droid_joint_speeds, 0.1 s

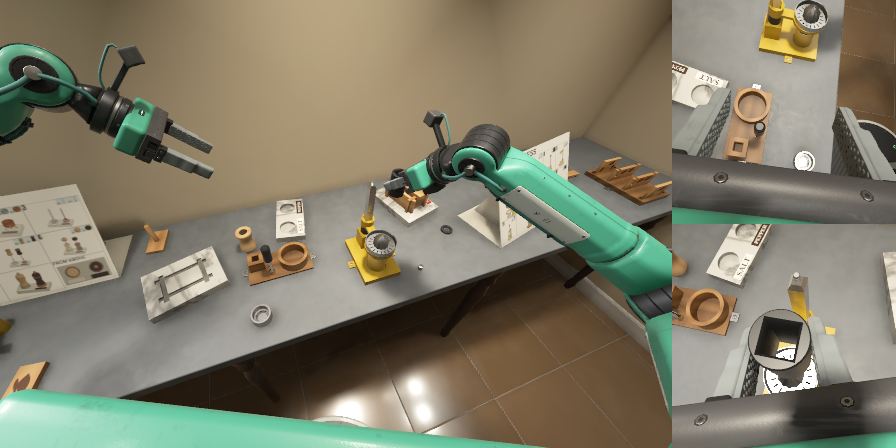R joints 65 41 -57 112 -116 68 19, 639 -91 336, 51 51 -69, 71 -71 -1, 37. L joints 129 76 -115 115 -54 58 -31, 528 289 448, 30 -65 -70, -90 -43 1, 81. Torso joints 728. Base. Camera 135 8 701, 69 6 -72, 9 -100 0

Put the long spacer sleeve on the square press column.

[-0.03, -0.09, -0.04, -0.19, -0.04, -0.08, -0.11, 0.76, 0.00, 0.00, 0.00, 0.00, 0.00, 0.00, 0.00, 0.26, 0.001, 0.000, 0.000, 0.00]
